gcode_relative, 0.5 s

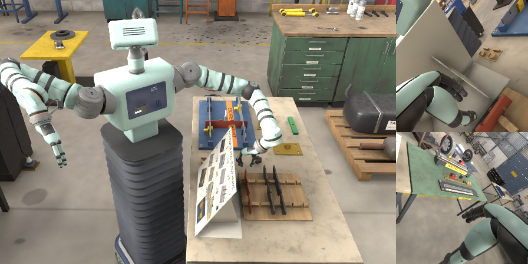R 258 -429 435, 0 0 -100, 100 0 0, 81, tips 13 -10 103, 18 89 104, 3 90 105. L 379 318 126, -1 0 -100, 73 69 0, 28, tips 12 -19 104, 17 -59 105, 3 -59 105. Base. Camera 1257 -578 1151, -67 48 -57, 58 82 0

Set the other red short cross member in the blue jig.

T1 G91 G1 X0.7 Y-0.6 Z-0.3 A0.1 B0.1 C0.0 S80.6
T2 G91 G1 X52.0 Y-27.7 Z-34.8 A-0.4 B0.4 C9.3 S28.2
